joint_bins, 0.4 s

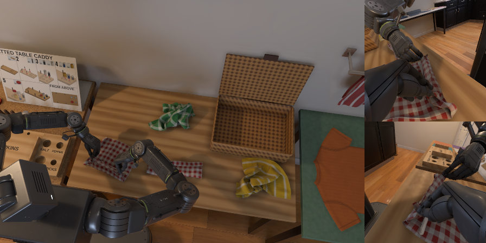R joints 34 45 -62 102 95 -66 -34, 333 -91 50, -48 7 -87, 15 99 0, 0, tips 11 39 103, 18 37 104, 3 41 107, -11 38 102, -24 40 92. L joints 75 31 -110 86 130 -57 -57, 380 55 69, -47 7 -88, 16 99 0, 0, tips 10 -35 105, 17 -42 105, 2 -41 107, -11 -39 103, -23 -40 92. Torso joints 765. Base. Camera -51 -435 1420, 45 6 -89, 15 -99 1

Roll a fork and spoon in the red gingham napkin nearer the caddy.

137 113 122 89 153 111 115 0 128 128 128 128 128 128 128 128 128 128 128 128 128 128 128 110 99 134 63 146 88 112 0 128 127 127 128 129 128 128 128 128 128 128 128 128 128 128 128 128 128 128
